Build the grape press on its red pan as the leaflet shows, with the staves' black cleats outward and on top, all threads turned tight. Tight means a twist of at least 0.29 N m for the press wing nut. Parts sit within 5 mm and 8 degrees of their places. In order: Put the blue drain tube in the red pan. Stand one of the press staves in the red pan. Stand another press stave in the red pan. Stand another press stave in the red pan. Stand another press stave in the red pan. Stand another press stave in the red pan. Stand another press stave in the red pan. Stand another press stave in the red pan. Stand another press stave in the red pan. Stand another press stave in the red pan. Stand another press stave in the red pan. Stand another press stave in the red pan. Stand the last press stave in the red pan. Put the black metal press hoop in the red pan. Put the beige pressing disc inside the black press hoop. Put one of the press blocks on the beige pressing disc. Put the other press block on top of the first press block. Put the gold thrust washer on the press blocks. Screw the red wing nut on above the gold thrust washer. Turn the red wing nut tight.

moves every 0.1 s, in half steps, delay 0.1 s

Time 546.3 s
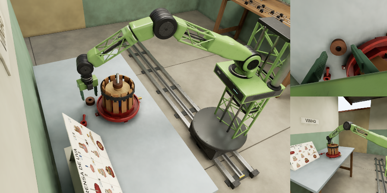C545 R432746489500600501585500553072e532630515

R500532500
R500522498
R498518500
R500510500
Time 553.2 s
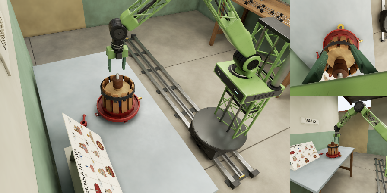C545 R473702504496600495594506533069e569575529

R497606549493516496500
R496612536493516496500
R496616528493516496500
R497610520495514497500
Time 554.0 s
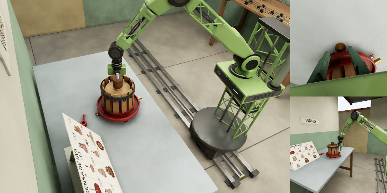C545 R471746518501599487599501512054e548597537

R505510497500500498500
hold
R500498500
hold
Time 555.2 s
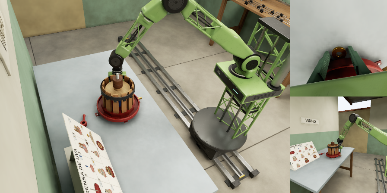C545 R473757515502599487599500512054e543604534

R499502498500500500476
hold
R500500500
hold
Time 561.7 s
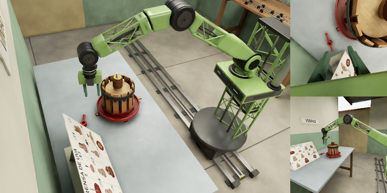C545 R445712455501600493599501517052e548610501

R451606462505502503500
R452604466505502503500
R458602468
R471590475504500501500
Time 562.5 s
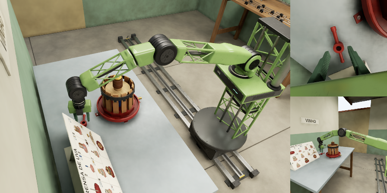C545 R431748444500600499599500516052e533652489

hold
R500500500
hold
hold
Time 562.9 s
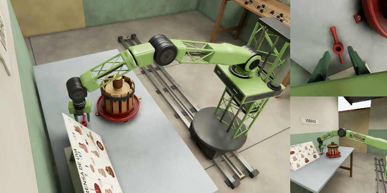C545 R431749444500600500599500516052e532653489

R500514502502502500500
R500528502
R500536500
R500530500
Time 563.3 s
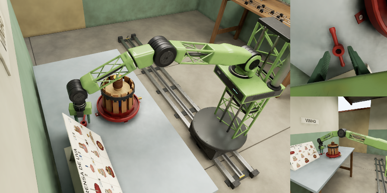C545 R431753444500600500599500515052e532654488

R500522500
R500518500
R500510500
R500504500500500500469
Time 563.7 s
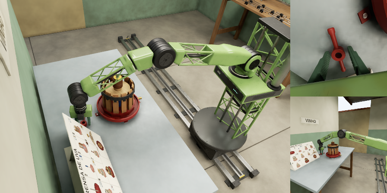C545 R431758444500600500599500515052e531657488

hold
hold
hold
hold
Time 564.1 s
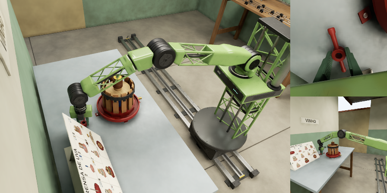C545 R431758444500600500599500515036e531657488

hold
R500498500
R500486500
R500464502
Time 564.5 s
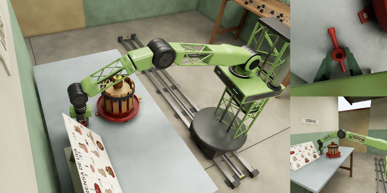C545 R431758444500600500599500515035e531657488

R503432505500496502500
R510408511499490504500
R526394522499484504500
R538394531500480502500
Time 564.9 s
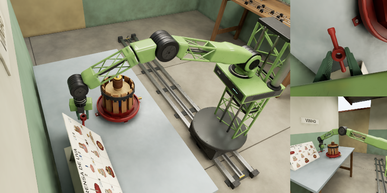C545 R433742446498600500598502520035e534647490

R543394535500478500500
R544396533500478500500
R545398535500476500500
R549400538500476500500
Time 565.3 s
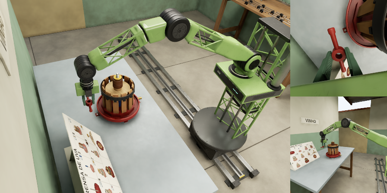C545 R442720453497600499593503536035e543621496

R553402543502478500500
R557406546502476500500
R562414550502476499500
R566420552500476498500
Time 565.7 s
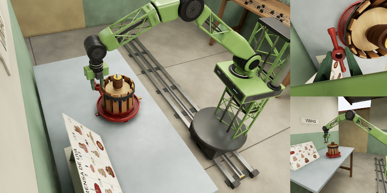C545 R454699462496600499585504553035e555599503

R570426553500476500500
R572432554502478500500
R569458549503482497500
R560484543501484494500
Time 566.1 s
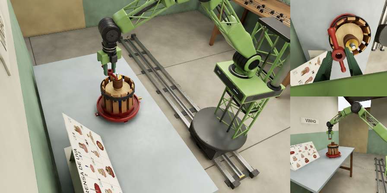C545 R469684474496600499575504566035e570579512

R541506528501490494500
R522514513503496495500
R508514502
hold
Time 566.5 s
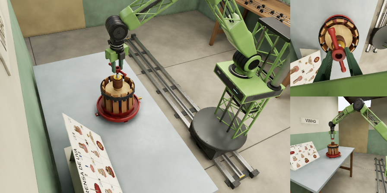C545 R477685479500600501570500571035e575573516

hold
hold
hold
hold
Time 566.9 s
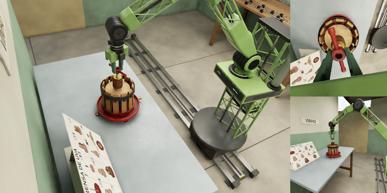C545 R477686479500600501570499571035e575573515

R498508501498500500500
R498516501496500499500
R498520501
R500518500
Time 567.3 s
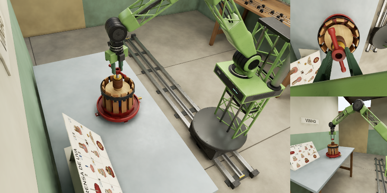C545 R477688480501600499571500571035e574574516

R500518498
R500518500500502500500
R500516500500512500500
R500510500500526500500
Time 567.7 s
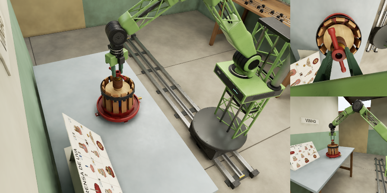C545 R477692479501600499572500570035e573575515

R498504500500550500500
R498502500500570500500
R498502500500578500500
R498502500500582500500
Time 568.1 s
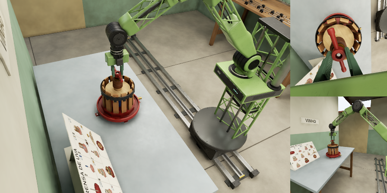C545 R477693479500600499594500535035e573576515

R498502500500582500500
R498502500500582500500
R498502500498582500500
R498502501498580500500
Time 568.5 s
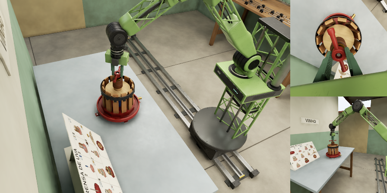C545 R477693480500600499597500474035e573575515

R498502501500580500500
R498502501500580500500
R498502501500580500500
R498502501500580500500
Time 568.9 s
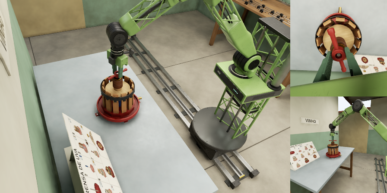C545 R477693479499600499565500424035e573575515

R498502501500580500500
R498502501500580500500
R497502503500580500500
R497502503500578500517
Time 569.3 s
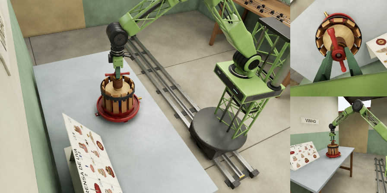C545 R477693479499600500511500401035e573575515

R497502503500550500500
R500502502498518500500
hold
R500496500500500500500
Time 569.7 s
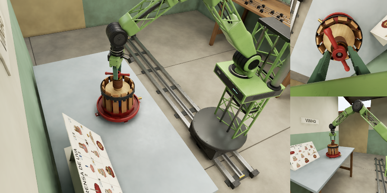C545 R477693480499600499481499402052e573575515

R500478498
R500456498500500498500
R501458502
R502482511500500500460
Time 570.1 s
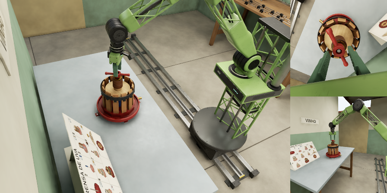C545 R477687480500600500481500402052e574574516

R506498528500500500460
R510502545500500500460
R511506548500500500460
R516512537500500500472
